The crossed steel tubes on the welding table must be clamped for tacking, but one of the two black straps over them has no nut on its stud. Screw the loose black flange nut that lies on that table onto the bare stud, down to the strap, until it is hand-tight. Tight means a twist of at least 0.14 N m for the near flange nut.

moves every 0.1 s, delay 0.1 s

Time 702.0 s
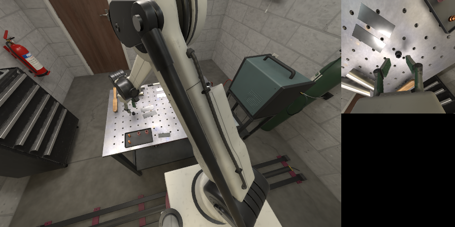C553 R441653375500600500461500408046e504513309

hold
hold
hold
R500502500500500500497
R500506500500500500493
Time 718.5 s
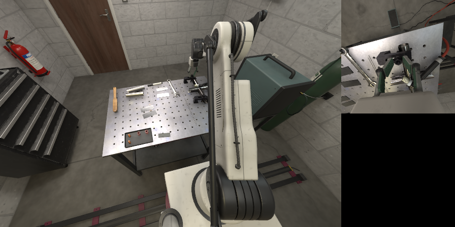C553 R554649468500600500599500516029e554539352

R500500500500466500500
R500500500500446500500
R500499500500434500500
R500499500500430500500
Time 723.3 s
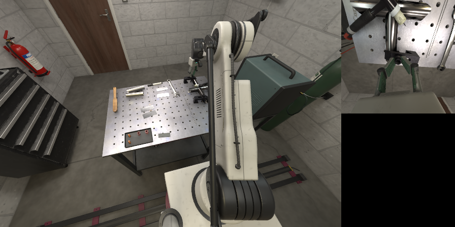C553 R554648468500600500407500462019e554539352

R500500499500573500500
R500500499500573500500
R500500499500572500500
R500500499500572500500
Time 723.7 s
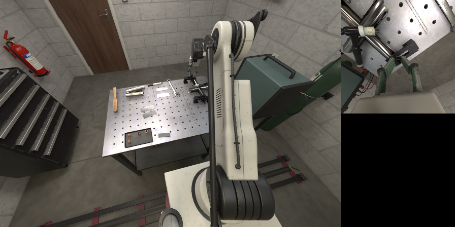C553 R555648468500600500409500541019e554539351

R500500499500572500500
R500500499500572500500
R500500499500572500500
R500500499500572500500
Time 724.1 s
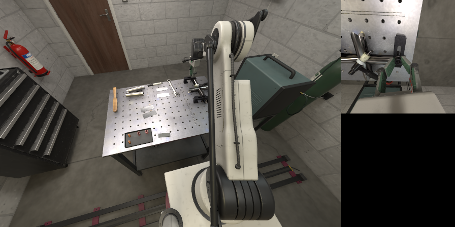C553 R555649468500600500466500594019e554539351

R500500500500572501500
R500500500500572501500
R500500500500572500500
R500500500500572500500
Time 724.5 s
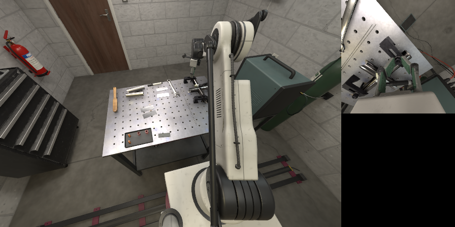C553 R555649468500600500544500590019e554539352

R500500500500572500500
R500500500500561500500
R500500500500539500500
hold
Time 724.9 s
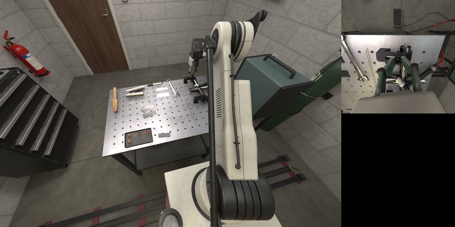C553 R555649468500600500595500532019e554539352

R500500500500506500500
hold
hold
R500500500500500500510
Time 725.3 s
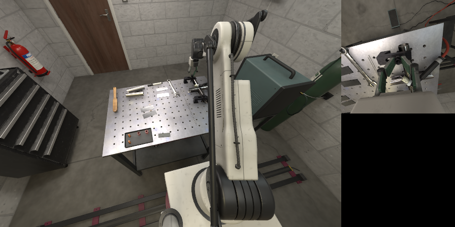C553 R555649468500600500599500517019e554539352

hold
hold
hold
R500500500500496500500
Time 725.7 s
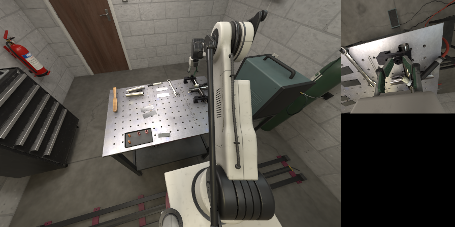C553 R555649468500600500599500516029e554539352

R500500500500478500500
R500500500500456500500
R500500500500439500500
R500500500500431500500
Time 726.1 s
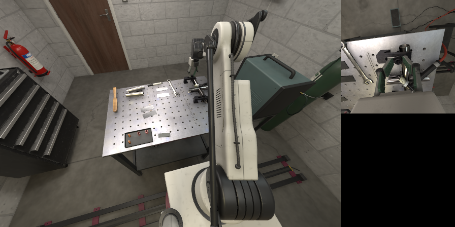C553 R555649468500600500594500535029e554539352

R500500500500429500500
R500500500500428500500
R500500500500428500500
R500500500500428500500
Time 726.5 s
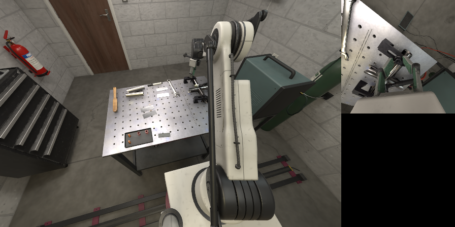C553 R555649468500600500542500591029e554539352

R500500500500428500500
R500500500500428500500
R500500500500428500500
R500500500500428500500
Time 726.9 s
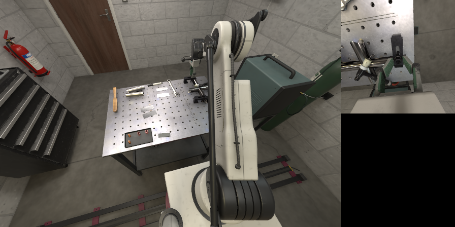C553 R554649468500600500464500593029e554539352

R500500500500428500500
R500500500500428500500
R500500500500428500500
R500500500500428500500
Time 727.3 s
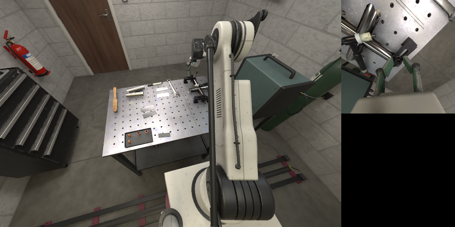C553 R554649468500600500408500539029e554539352

R500500500500428499500
R500500500500428499500
R500500500500428499500
R500500500500428500500
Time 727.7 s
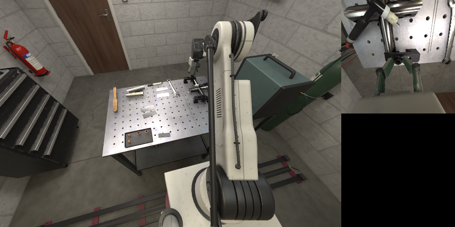C553 R554649468500600500408500460029e554539352

R500500500500428500500
R500500500500428500500
R500500500500428500500
R500500500500428500500
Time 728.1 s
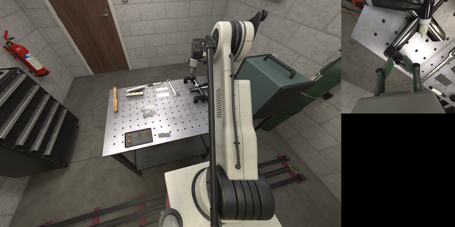C553 R554649468500600500465500406029e554539352

R500500500500428500500
R500500500500431500500
R500500500500450500500
R500500500500472500500
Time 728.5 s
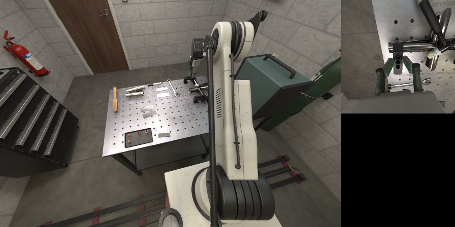C553 R554649468500600500543500410029e554539352

hold
R500500500500497500471
hold
hold
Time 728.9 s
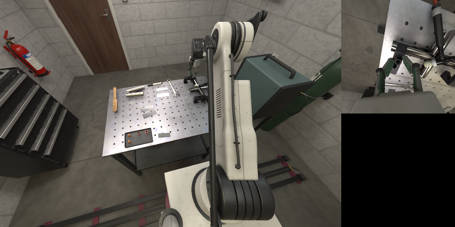C553 R554649468500600500563500423027e554539352

hold
hold
hold
R500500500500504500500
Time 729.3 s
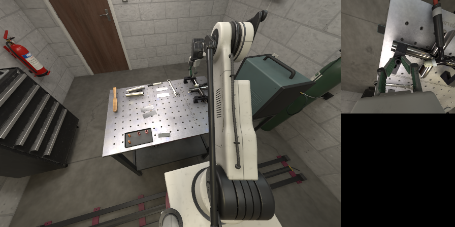C553 R554649468500600500564500423019e554539352

R500500500500522500500
R500500500500544500500
R500500500500561500500
R500500500500569500500
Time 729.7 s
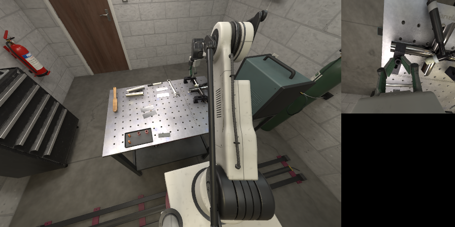C553 R554649468500600500548500412019e554539352

R500500500500571500500
R500500500500572500500
R500500500500572500500
R500500499500572500500
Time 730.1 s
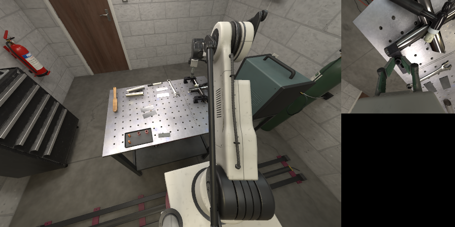C553 R554649468500600500472500404019e554539352

R500500499500572500500
R500500499500572500500
R500500499500572500500
R500500499499572500500
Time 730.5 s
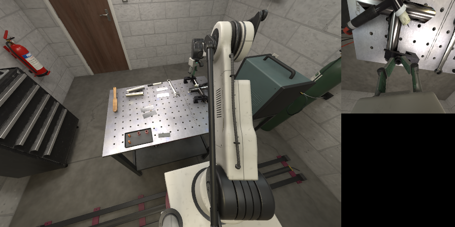C553 R554649468500600500412500453019e554539352

R500500499499572500500
R500500499500572500500
R500500499500572500500
R500500499500572500500
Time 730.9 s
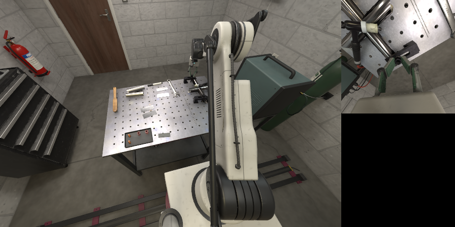C553 R554649468500600500405500531019e554539352

R500500499500572500500
R500500499500572500500
R500500499500573500500
R500500499500573500500
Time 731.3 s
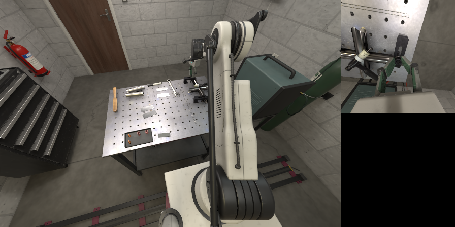C553 R555649468500600500456500590019e554539352

R500500500500572500500
R500500500500572500500
R500500500500572500500
R500500500500572500500
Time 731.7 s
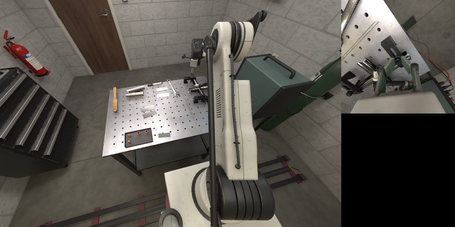C553 R555649468500600500535500594019e554539352

R500500500500572500500
R500500500500569500500
R500500500500550500500
R500500500500528500500
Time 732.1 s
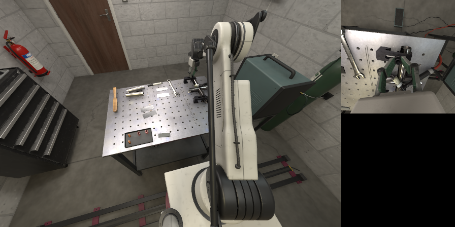C553 R555649468500600500592500540019e554539352

hold
hold
hold
hold
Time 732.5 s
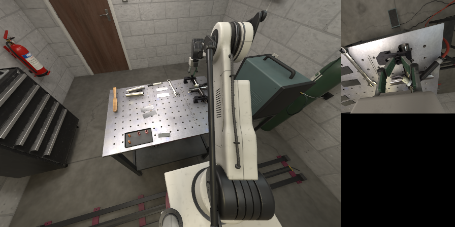C553 R555649468500600500599500517019e554539352

R500500500500500500510
hold
hold
hold
R500500500500488500500
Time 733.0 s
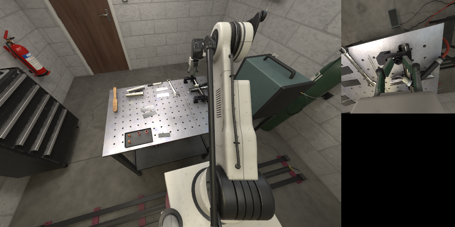C553 R555649468500600500599500517029e554539352

R500500500500467500500
R500500500500446500500
R500500500500434500500
R500500500500430500500
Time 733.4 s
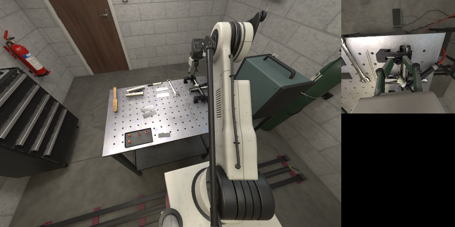C553 R555649468500600500590500543029e554539352

R500500500500429500500
R500500500500428500500
R500500500500428500500
R500500500500428500500
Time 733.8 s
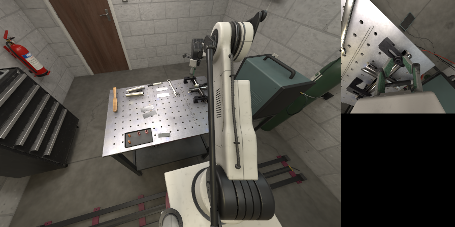C553 R555649468500600500533500594029e554539352

R500500500500428500500
R500500500500428500500
R500500500500428500500
R500500500499428500500
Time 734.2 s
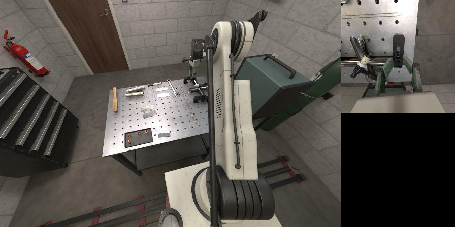C553 R554649468500600500455500589029e554539352

R500500500499428500500
R500500500500428500500
R500500500500428500500
R500500499500428500500
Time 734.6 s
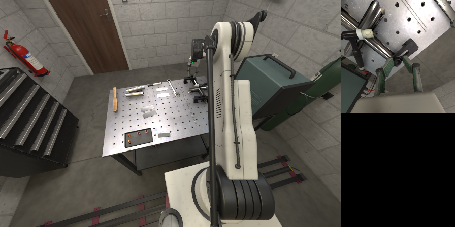C553 R554649468500600500404500529029e554539352

R500500500500428500500
R500500500500428500500
R500500500500428500500
R500500500500428500500
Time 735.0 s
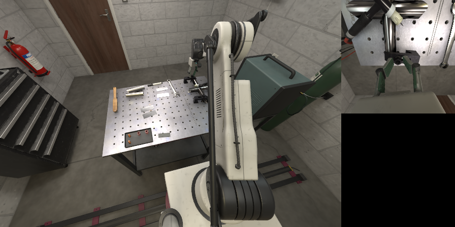C553 R554649468500600500413500451029e554539352

R500500500500428500500
R500500500500427500500
R500500500500427500500
R500500500500428500500
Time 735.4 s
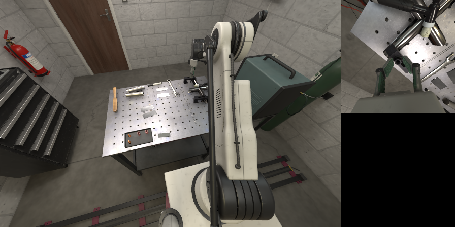C553 R554649468500600500475500403029e554539352

R500500500500428500500
R500500500500440500500
R500500500500461500500
hold
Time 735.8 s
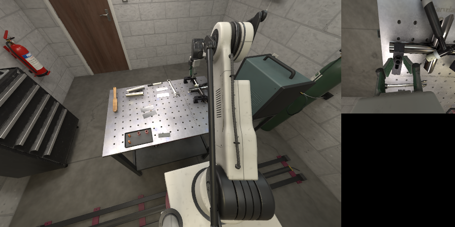C553 R554649468500600500551500414029e554539352

hold
R500500500500499500471
hold
hold
